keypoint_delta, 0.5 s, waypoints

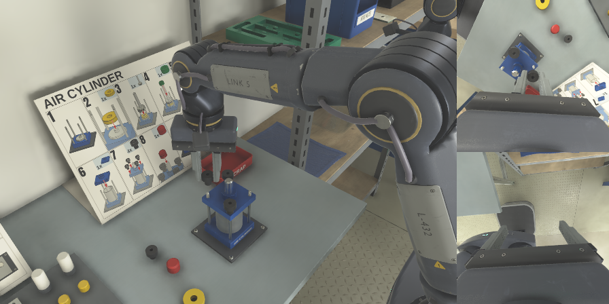R 410 444 738, 0 100 0, 67 0 74, 110. L -45 476 530, 0 100 1, -100 0 8, 23. Base. Camera 650, -1 62 78, 100 1 0

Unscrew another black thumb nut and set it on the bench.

L555491463529500510471500489 B500500500
